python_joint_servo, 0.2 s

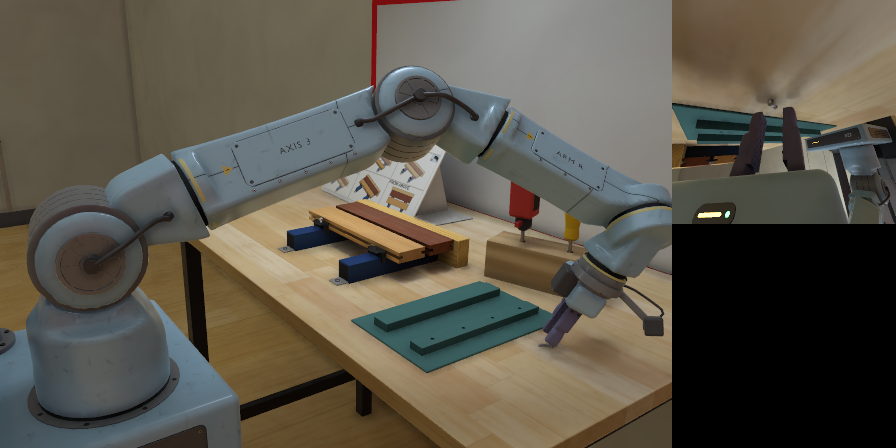R joints 8 68 -35 61 -107 -106 35, 613 -205 27, -31 32 -89, -71 -70 0, 21. Torso joints 517. Base. Camera -52 -665 431, 52 80 -31, 84 -55 0
arm.servo_j([0.145, 1.193, -0.617, 1.064, -1.872, -1.856, 0.617])
arm.gripper.move(0.021)
torso.move(0.517)
base.move(0.000, 0.000, 0.000)

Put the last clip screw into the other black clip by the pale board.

arm.servo_j([0.141, 1.196, -0.617, 1.069, -1.872, -1.847, 0.613])
